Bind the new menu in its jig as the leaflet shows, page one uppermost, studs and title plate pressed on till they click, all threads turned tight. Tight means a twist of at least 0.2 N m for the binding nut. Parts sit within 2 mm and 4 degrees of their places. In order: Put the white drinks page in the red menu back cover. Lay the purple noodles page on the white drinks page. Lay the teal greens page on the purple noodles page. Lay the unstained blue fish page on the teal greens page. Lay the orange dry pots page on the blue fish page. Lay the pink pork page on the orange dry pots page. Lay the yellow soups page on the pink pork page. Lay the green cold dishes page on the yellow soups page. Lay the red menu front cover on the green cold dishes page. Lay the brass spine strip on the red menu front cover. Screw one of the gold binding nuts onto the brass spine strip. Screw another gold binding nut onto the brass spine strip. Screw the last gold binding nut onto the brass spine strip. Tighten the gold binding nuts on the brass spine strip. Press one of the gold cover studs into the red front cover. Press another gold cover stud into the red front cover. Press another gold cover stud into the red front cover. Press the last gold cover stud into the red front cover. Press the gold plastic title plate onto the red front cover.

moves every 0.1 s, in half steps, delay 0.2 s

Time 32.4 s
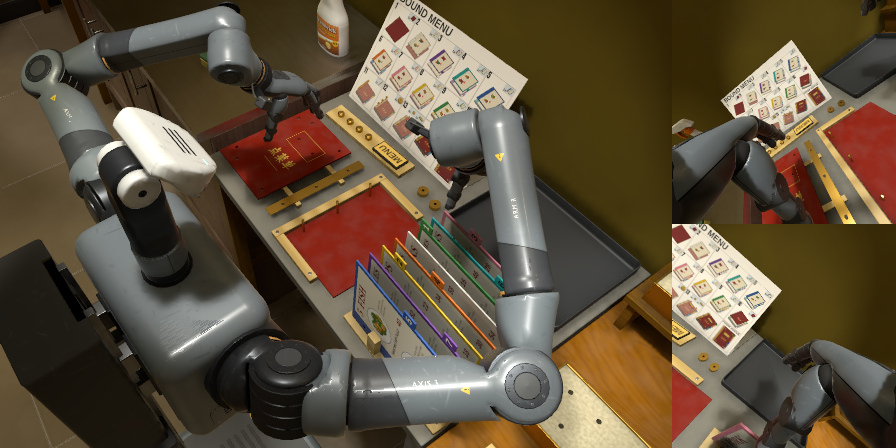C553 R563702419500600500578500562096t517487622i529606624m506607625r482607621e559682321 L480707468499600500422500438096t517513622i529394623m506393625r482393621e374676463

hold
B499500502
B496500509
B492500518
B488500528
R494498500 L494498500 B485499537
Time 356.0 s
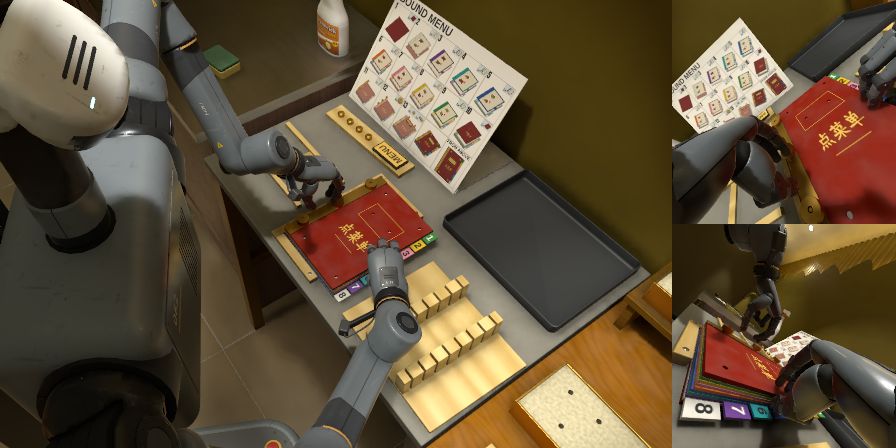C553 R520754415498576564498435576012t517533624i525561625m506561624r486561621e487704294 L494747451498600501418498443034t517476623i526426624m506426624r487460567e422630464

L587500552
L580502547t500501500
L558508538
Rt501502499 L534514522
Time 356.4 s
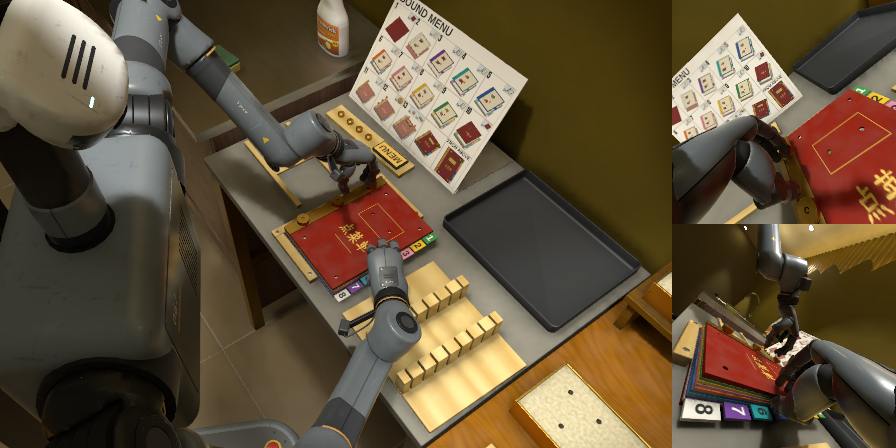C553 R520753415498576564498435576012t517532624i525561625m506561624r486561621e487704294 L511747461497600500418498443037t517480624i526426624m506426624r487460567e423642465

L514522511
L503524503
L499516501
hold
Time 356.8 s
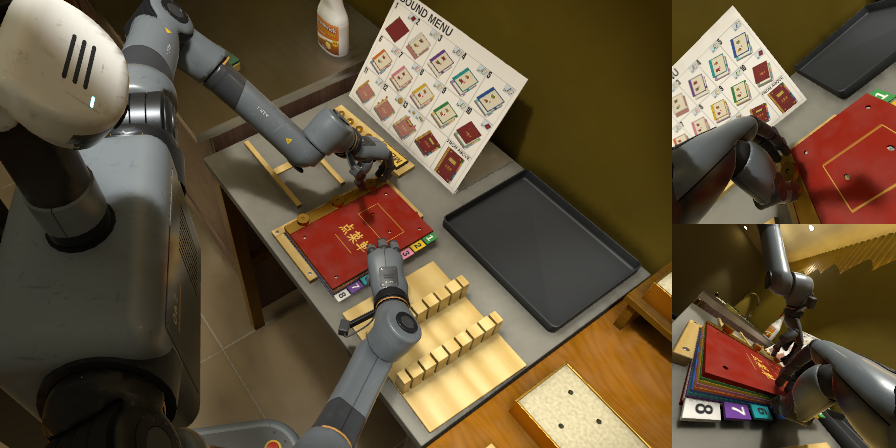C553 R520754415498576564498436576012t517532623i525561625m506561624r486561621e487704294 L520751467497600501418498443038t517480624i526426624m506426624r487460567e427651465

hold
L499500499
Rt501502500
hold
L501502501
L507502504
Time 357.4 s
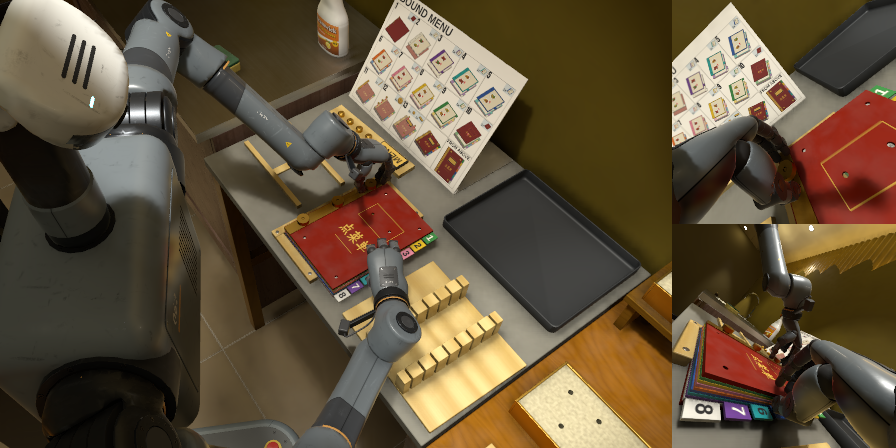C553 R520754415498576564498435576012t517532623i525561625m506561624r486561621e487704294 L520752467498600501418499443038t517480624i526426624m506426624r487460567e426653465

L513502510
L518502513
L519502515t500499500i500499501
L511502514
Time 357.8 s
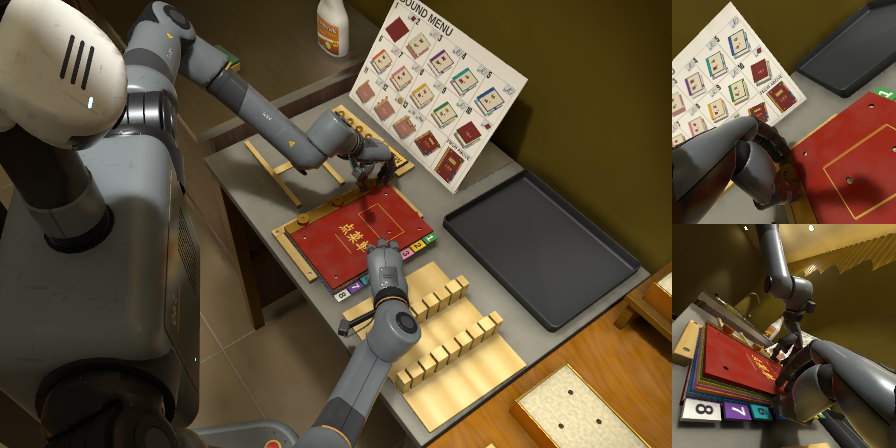C553 R520753415498576565498435576012t517532623i525561625m506561624r486561621e487704294 L522752468498600501418499443040t517482624i526426624m506426624r487460567e427654465

Rt501503500 L504502513t501490499i500501500m500501500
L500502514t501481498i500506499m500505499r500500497
L497502517t502471494i499510497m500510497
L500502517501500499500t502464491i499512497m500512496r500500497
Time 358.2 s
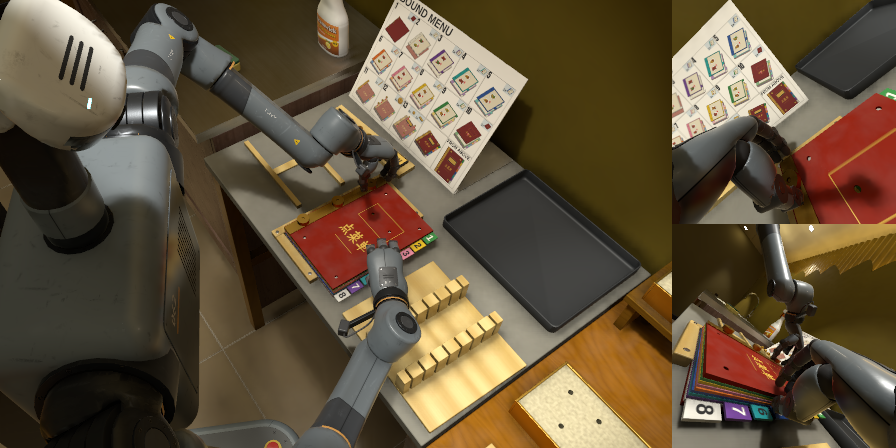C553 R520753415498576565498435576012t517533624i525561625m506561624r486561621e487704294 L523752470497600501418498443046t517489624i526426625m506427624r487460567e429655465

Rt501502500 L502500516t501468493i499509498m500507498r500500497
Lt500476496i499507499m500500501r500500497
Lt502483498i500505499m500494502r500500497
Lt505490499i500502500m500493502r500500497
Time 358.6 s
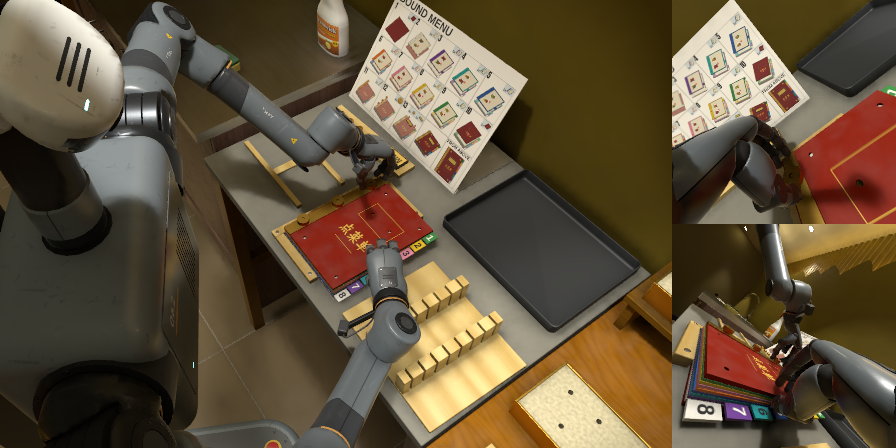C553 R520753415498576565497435576012t516533624i525561625m506561624r486561621e486704294 L521752471498600501418498443033t515483623i526429624m506438621r487460562e428654465

L510500501t507494500i500499500m500494502
R501502501t502503499 Lt505496500m500497501
L503500503t501498500i500499500m500502500r500500501e504494501
L496500507t499499500m500503499
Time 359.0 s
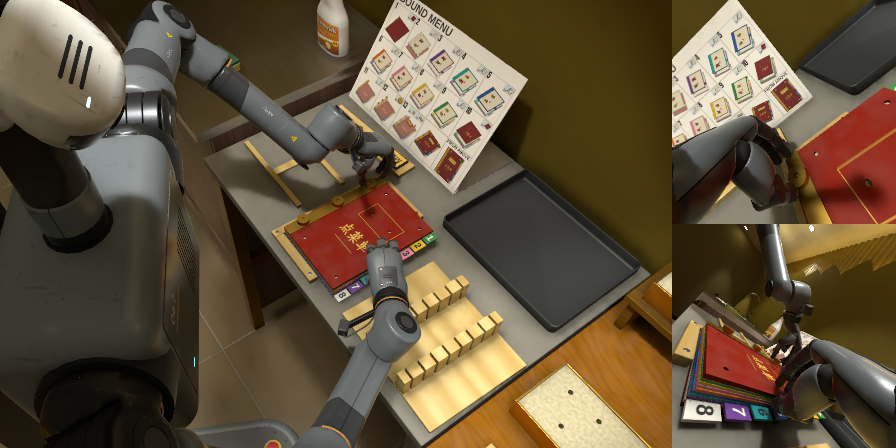C553 R520753415498576564497435576012t516532624i525561625m506561624r486561621e487704294 L521752472497600501418499443035t514482623i526430624m506430624r487460559e428654465

L487500510t499500500i500499500m500502499
Rt501502499 L480500511t499501500i500498500m500499499
R497498503 L483500509t501503499i500495500m500493500r500500502
L490500502t502502500m500492501r500500504
